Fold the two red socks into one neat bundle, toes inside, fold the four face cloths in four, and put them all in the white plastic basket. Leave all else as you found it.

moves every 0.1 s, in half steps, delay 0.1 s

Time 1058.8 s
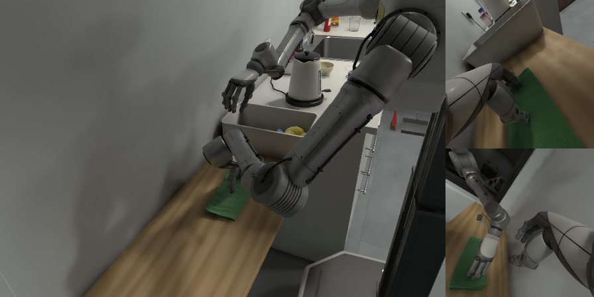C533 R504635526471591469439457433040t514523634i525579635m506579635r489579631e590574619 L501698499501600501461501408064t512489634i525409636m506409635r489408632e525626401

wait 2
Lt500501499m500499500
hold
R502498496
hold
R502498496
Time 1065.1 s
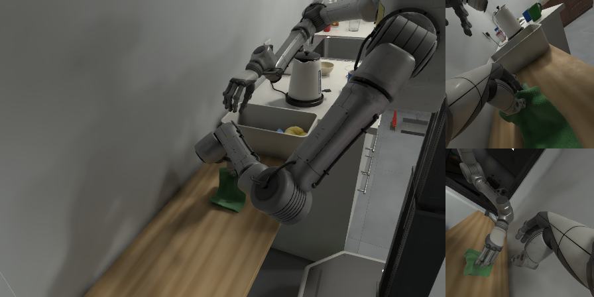C533 R504634522469586459448449432040t514523634i525579635m506579635r489579631e594583618 L499680495507598519463520409008t517459632i525435635m506434635r489438631e525620388

R502498492493494505500 L493452480516500495500t501487495m500506498r500502500
R504498493493494505500 L493454480517500494500t501487495
R503498490492494507500 L493454480516502493500t501487495i498511496
R503498490492494507500 L493452480516502493500t501487495
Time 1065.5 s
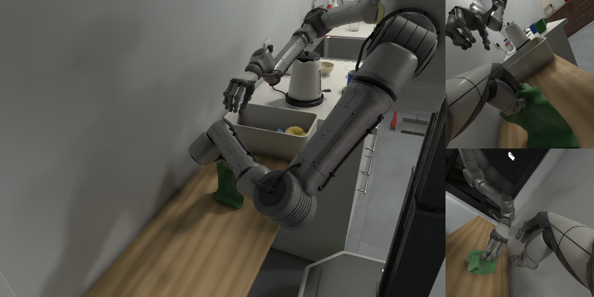C533 R504633521468583454453444432040t514523634i525579635m506579635r489579631e595587617 L497671492511595529464531412008t517458632i525434635m506434635r489438632e525618383

R503500490491494504500 L494454481516500493500t501487495
R503500490491494504500 L494456481518500492500t501487496
R501500489490492506500 L493458480521500491500t501488496
R501500489490492506500 L493460480524500490500t501488496
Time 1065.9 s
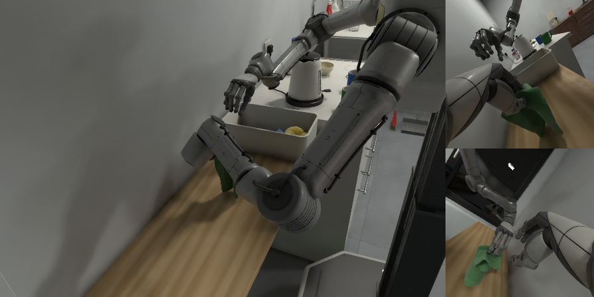C533 R505633518467578446459437434040t514523634i525579635m506579635r489579631e596594614 L495661488517590541466544417008t517458632i525434635m506433635r489439632e528616377

R501500489490494506500 L494462481524500490500t501487495
R502500488490494506500 L495462484521500491500t501487495
R502500488492492507500 L495464484521500491500t501488496
R501500489493494505500 L497468485521500491500t500488496
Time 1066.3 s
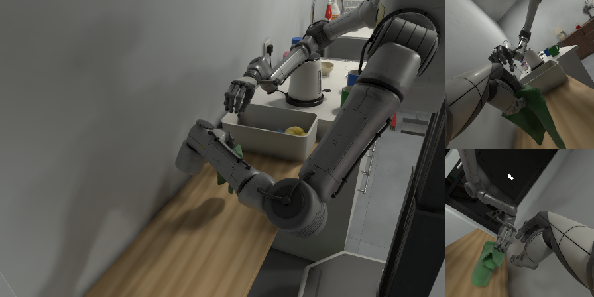C533 R504633516467572439465431437040t514523634i525579635m506579635r489579631e597600611 L494652484522581555469559425007t517457632i525434635m506433635r489439632e531618375

R501498489491494504500 L496470486518500492500t500488496
R500500491491494504500 L496470486517500494500t500488496
R500500491494494503500 L495472488517502494500t500488496
R501500489494496503500 L497476489516502493500t500488496
